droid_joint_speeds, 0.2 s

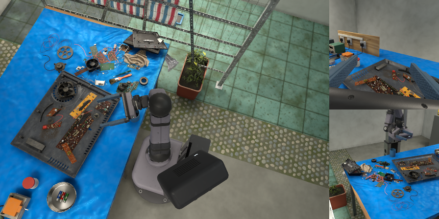R joints 67 18 142 80 86 26, 393 -98 1009, 85 52 -12, 51 -86 -11, 128. Torso joints 729. Camera 54 206 2151, 4 -35 -94, -95 -30 7

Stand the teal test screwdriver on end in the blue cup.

[0.00, -0.10, -0.01, -0.01, 0.02, 0.10, 0.00, -0.092]
